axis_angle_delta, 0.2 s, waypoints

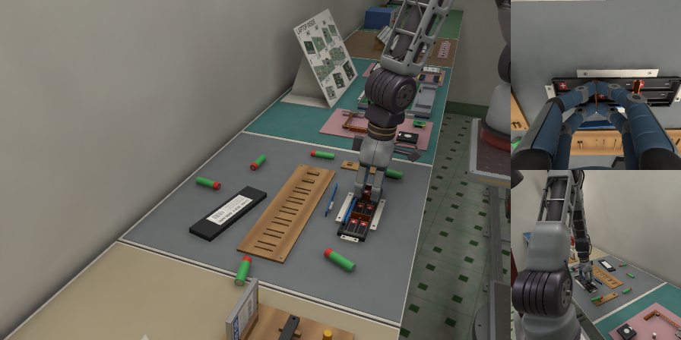R 584 321 33, 6 0 -100, -2 100 0, 0, tips 18 -6 146, 18 7 146, -18 7 146, -18 -6 146. Base. Camera 459 1223 583, 36 -80 -49, -91 -41 0

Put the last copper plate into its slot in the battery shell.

position: -0.1 0.0 -0.4; rotation: -0.31 0.91 -0.28 0.5; thumb: 0.0 1.0 -0.5; index: 0.0 -1.4 -0.7; middle: 0.0 -1.5 -0.7; ring: 0.0 1.5 -0.8
base: 0.0 -0.1 0.0
